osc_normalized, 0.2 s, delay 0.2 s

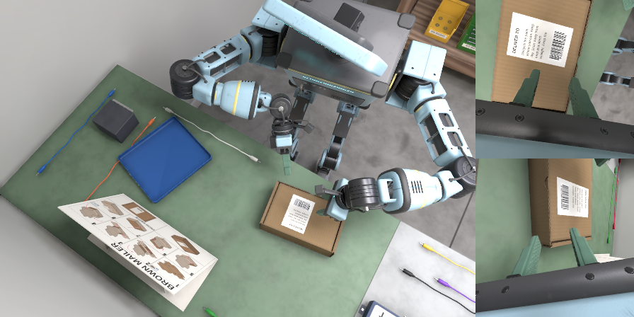R 445 -27 127, 62 40 -68, 67 18 72, 45. L 525 118 142, 0 -34 -94, -100 1 0, 45. Base. Camera 908 50 1232, -36 -20 -91, -40 92 -5

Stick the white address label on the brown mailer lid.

[0.002, -0.001, -0.003, 0.004, 0.001, 0.004, 0.18, 0.047, 0.216, 0.060, 0.000, 0.000, 0.000, 0.18, 0.000, 0.000, 0.000]
